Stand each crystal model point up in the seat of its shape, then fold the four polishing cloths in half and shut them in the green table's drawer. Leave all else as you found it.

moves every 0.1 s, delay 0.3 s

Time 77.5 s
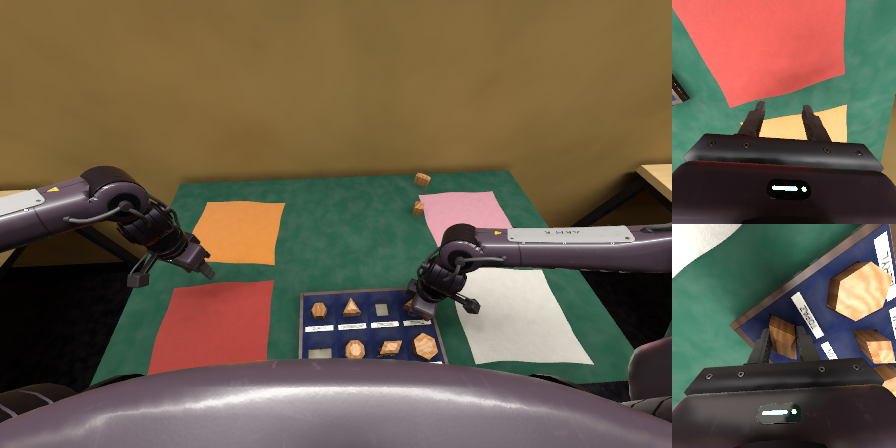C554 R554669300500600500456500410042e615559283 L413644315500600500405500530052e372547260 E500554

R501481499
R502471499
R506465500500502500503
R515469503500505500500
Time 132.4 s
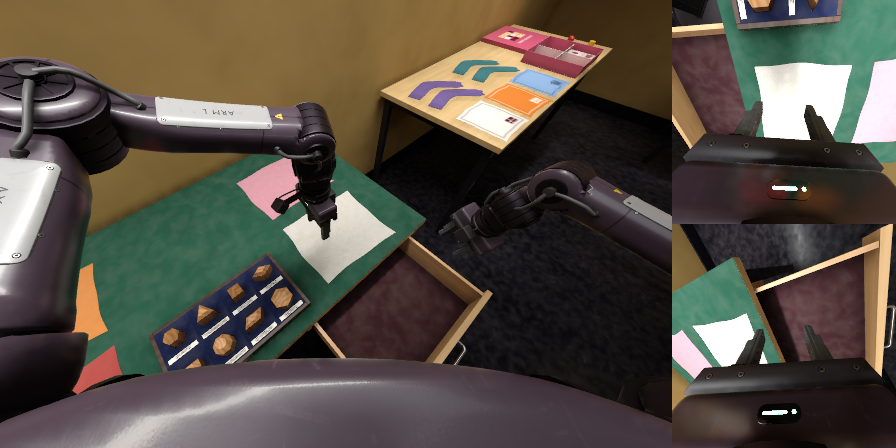C554 R577641338485597521544526414056e625566260 L490632342499600500446500584059e428536309 E500554

R492486540492504494500e455465553 L525497508501507500500
R494486537493503495500e450468548 L521498506501506499500
R496487529495503496500e454476535 L515498504500504499500
R497492518497502497500e464485523 L510498502500503500500
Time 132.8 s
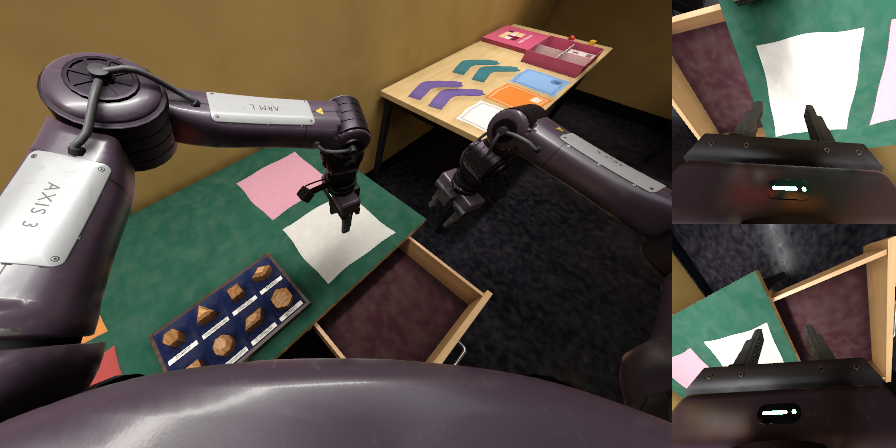C554 R573636357494599508540510409060e610561286 L504631346500600499457501590059e443536310 E500554

R499495508 L505498500
hold
hold
R498500498
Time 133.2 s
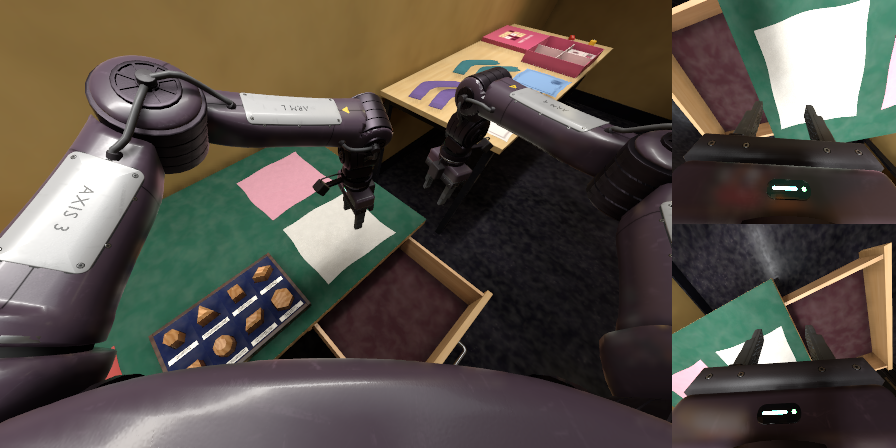C555 R571631370500600499536499407060e593549301 L511630348500600499464501593059e452536309 E500554

hold
hold
R498499498 L498500498
R497499497 L497500498
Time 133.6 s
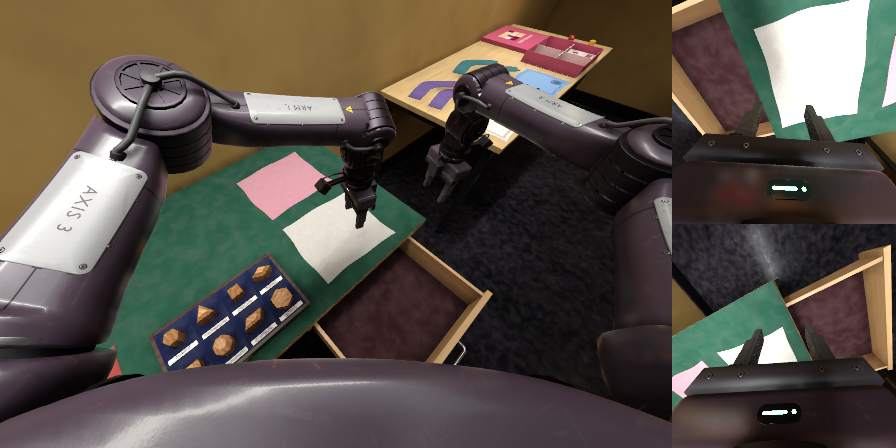C554 R571631371500600499536499407060e591549302 L512630349500600500464500593059e452536310 E500554

hold
hold
L498500499
hold
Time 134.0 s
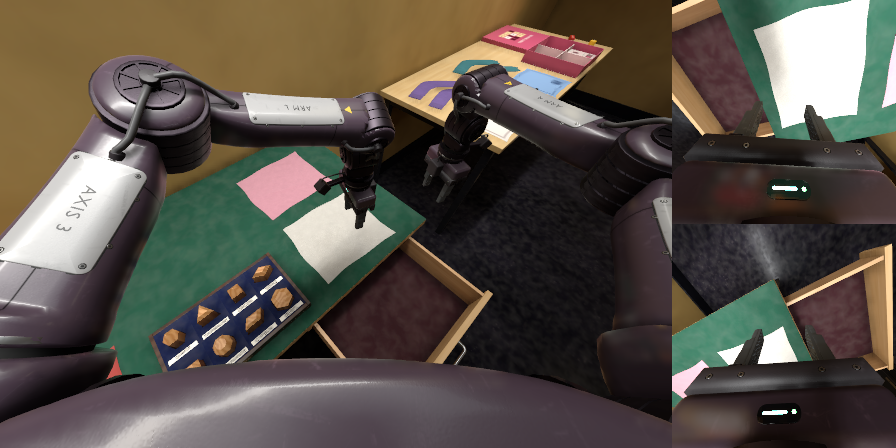C554 R571631371500600499536499407060e592549302 L511630349500600500464500593059e452536310 E500554

hold
B503501503
B509504508
B516507514
